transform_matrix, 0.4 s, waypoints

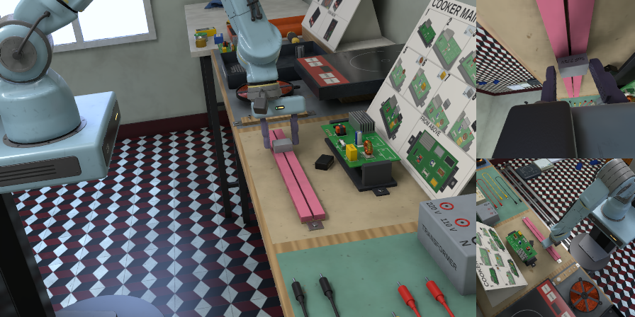R 514 -74 34, -1 -27 -96, 100 -1 0, 47. Camera 383 -993 469, 6 89 -45, 99 -12 -10
matrix: 0.010 1.000 -0.006 0.514 0.963 -0.012 -0.269 -0.074 -0.269 -0.003 -0.963 0.034; gripper: 0.047

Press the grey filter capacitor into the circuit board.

matrix: 0.006 1.000 -0.018 0.514 0.770 -0.016 -0.638 -0.072 -0.638 -0.009 -0.770 0.035
